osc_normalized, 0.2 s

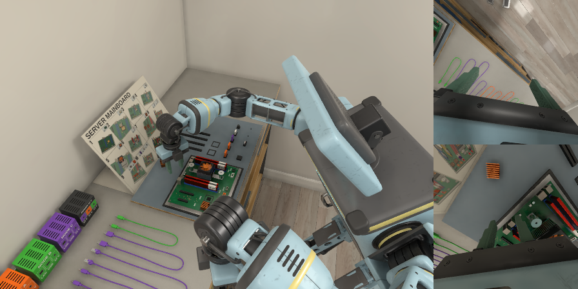R 596 -330 80, -1 1 -100, -90 -44 0, 40. L 526 199 299, 0 0 -100, 0 100 0, 110. Base. Camera 585 462 947, -14 -71 -69, -98 18 0

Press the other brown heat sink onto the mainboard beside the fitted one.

[0.152, -0.292, -0.006, 0.001, -0.004, -0.261, 0.28, 0.000, 0.000, 0.000, 0.000, 0.000, 0.000, -1.00, 0.000, 0.000, 0.000]
